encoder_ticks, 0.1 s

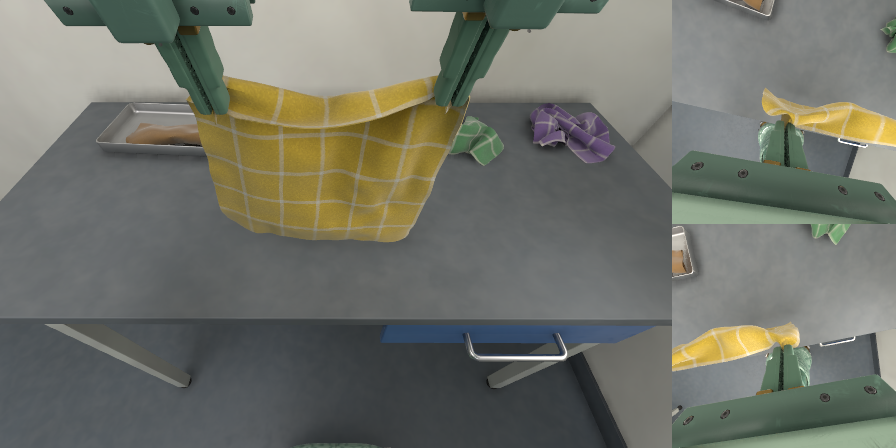R joints 127 31 -78 113 155 -128 131, 405 -98 1191, 24 1 -97, 0 -100 -1, 2. L joints 139 33 -92 114 152 -113 119, 403 105 1185, 24 1 -97, 1 -100 0, 3. Torso joints 292. Base. Head 0 52. Camera 159 0 1320, 62 0 -79, 0 -100 0
3495,2397,1165,3328,3809,591,3540,2,3629,2418,1001,3346,3774,764,3404,3,292,0,0,2048,2047,2640

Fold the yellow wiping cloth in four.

3492,2396,1165,3325,3807,590,3537,6,3627,2417,1000,3342,3772,764,3402,5,292,-47,0,2048,2048,2640
